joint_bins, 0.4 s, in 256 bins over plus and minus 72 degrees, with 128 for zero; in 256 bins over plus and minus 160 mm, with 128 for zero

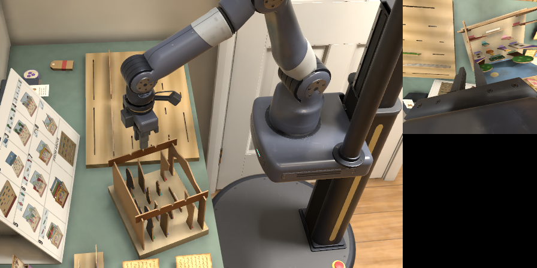R joints -17 34 81 0 66 -3, 511 135 185, 0 0 -100, -34 94 0, 22. Torso joints 498. Base. Camera 561 1105 1283, -14 -66 -74, -99 14 6

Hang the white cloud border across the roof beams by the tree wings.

137 129 125 128 130 92 50 128 128 128 128
